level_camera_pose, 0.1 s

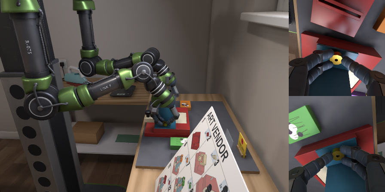R 64 427 736, 8 97 21, -92 -1 39, 13, tips 0 -16 142, 12 14 145, -12 15 145. L 88 427 909, -1 97 -23, 100 1 3, 13, tips 0 17 143, 12 -14 145, -12 -14 145. Base. Camera 506, -2 39 92, 100 5 0
R516607434508597521408499539013t500500500i500500500m500500500 L522607477499597477600501503013t500500500i500500500m500500500 B500500500

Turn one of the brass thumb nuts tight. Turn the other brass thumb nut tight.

R516607434514598517421500561000t500519492i500484494m500483494 L522607477495597477597500478000t500484493i500513495m500514494
